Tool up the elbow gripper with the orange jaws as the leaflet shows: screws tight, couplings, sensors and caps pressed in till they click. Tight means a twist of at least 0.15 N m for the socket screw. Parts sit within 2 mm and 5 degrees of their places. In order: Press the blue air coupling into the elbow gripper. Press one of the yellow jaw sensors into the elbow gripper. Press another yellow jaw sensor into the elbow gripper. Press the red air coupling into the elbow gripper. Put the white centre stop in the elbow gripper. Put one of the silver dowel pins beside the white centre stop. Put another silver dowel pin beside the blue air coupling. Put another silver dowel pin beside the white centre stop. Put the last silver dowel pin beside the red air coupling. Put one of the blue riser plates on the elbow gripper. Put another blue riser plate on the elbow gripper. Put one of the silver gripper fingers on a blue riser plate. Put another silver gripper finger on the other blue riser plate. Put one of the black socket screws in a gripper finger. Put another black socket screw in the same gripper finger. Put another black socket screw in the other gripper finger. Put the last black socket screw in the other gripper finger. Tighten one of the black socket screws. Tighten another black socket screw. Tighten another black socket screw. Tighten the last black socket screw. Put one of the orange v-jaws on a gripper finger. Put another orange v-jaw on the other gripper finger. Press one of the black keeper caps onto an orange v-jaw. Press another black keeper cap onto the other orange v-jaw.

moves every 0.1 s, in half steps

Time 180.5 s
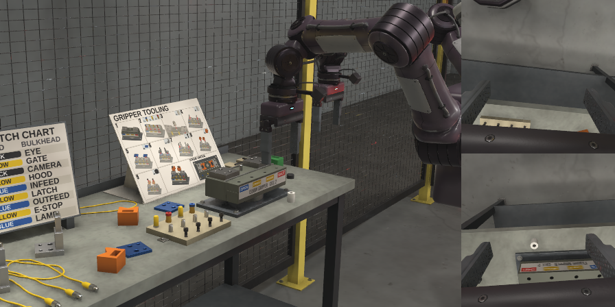C515 R572600714500600500441500419110e648524710 L529594602500600500441500419110e577520542

R504498499 L504498499
R504496499 L504494499
R504486501e494488499 L502484502e495484507
R504472501e494474501 L502470502e495470505
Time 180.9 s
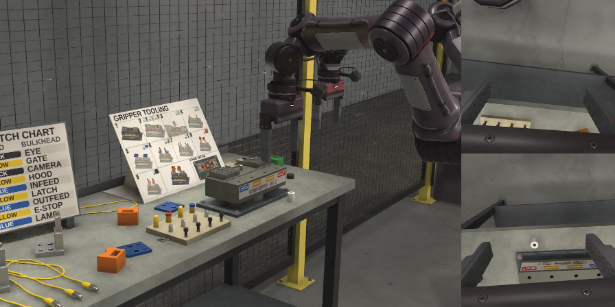C515 R572598714500600500441500419110e648522710 L529591602500600500441500419110e577518542

R504460499e496464499 L504460499e497460505
R504450499e495460495 L506450499e500456508
R504450499e495458495 L504450501e500456508
R502454500e493460495 L502454502e498456509
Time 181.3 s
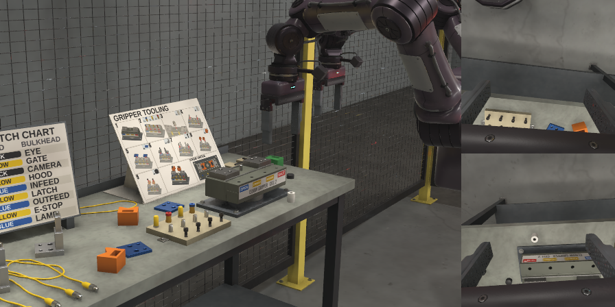C515 R572587713500600500441500419110e648513709 L529581602500600500441500419110e578509543

R502458502e493462497 L502458500e497458507
R502460502e496462499 L504460499e497460505
R504460501e496462499 L504460499e497460505
R504460501e496464499 L504458501e495460505
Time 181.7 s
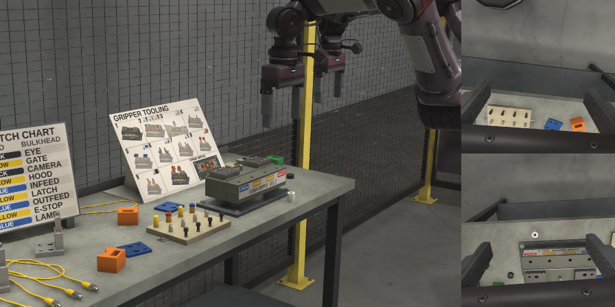C515 R572578714500600500441500419110e648504709 L529572602500600500441500419110e578500543

R504462499e494464501 L504460501e495460505
R504460499e494462499 L504458499e495458505
R504460501e496462499 L504458499e495458505
R504460501e494462499 L502460502e495458507
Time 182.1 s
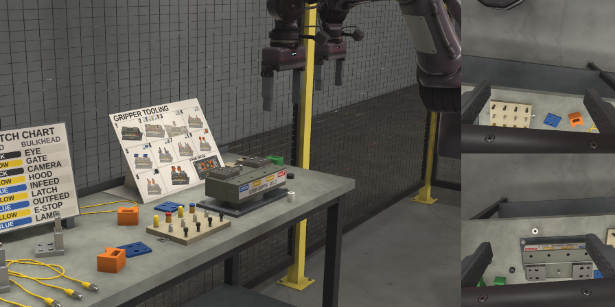C515 R572570714500600500441500419110e648495709 L529563602500600500441500419110e578491542

R504466499e494464501 L502466502e493460506
R504478499e495472503 L504476499e492470502
hold
hold
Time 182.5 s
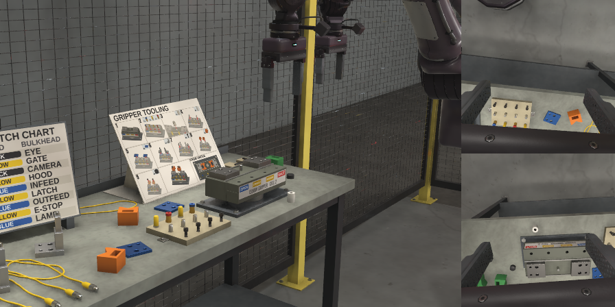C515 R572566713500600500441500419110e648489710 L529559602500600500441500419110e577485542

R502498502
hold
hold
hold
B504500500
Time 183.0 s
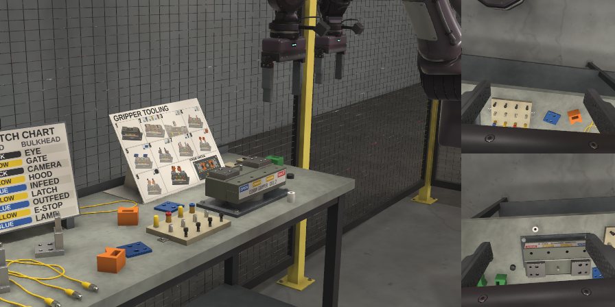C515 R572566714500600500441500419110e648489710 L529559602500600500441500419110e577485542

B509499499
B515499499
R499502504 B521498499
B527498499
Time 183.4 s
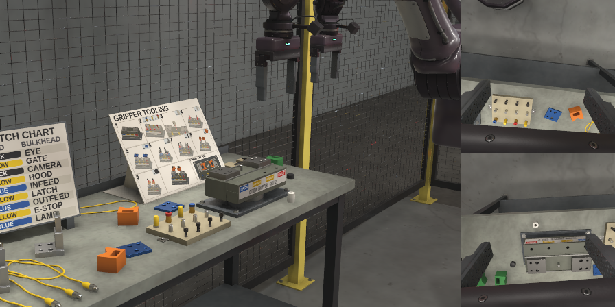C515 R569566717500600500441500419110e643489714 L526559604500600500441500419110e572485547

B532498498
B536497498
B540497498
B543497497
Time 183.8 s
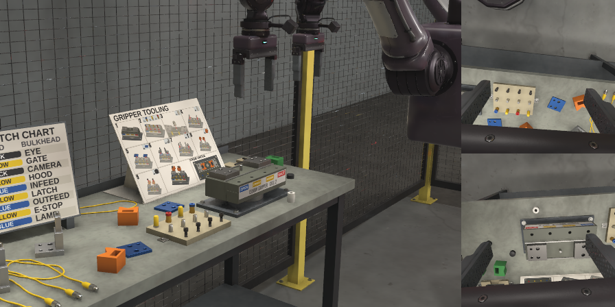C515 R556566729500600500440500420110e632489724 L512559617500600500440500420110e560485557

B546496497
B548496497
B549496497
B549496497
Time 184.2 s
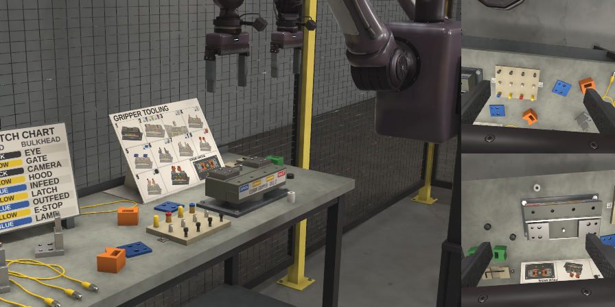C515 R541566744500600500440500420110e617489738 L496559632500600500439500420110e543485572

B549496497
B547496497
B545497498
B543497498
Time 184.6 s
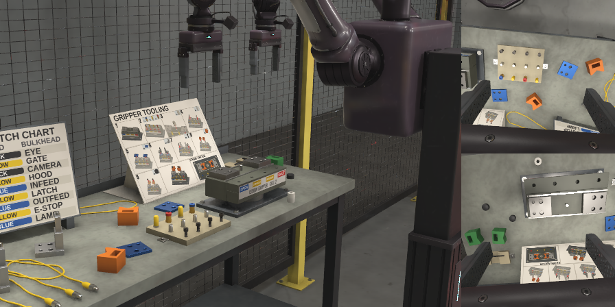C515 R526566758500600500439500421110e603489752 L480559648500600500439500421110e527485587

B540497498
B536497498
B531498498
B526498498
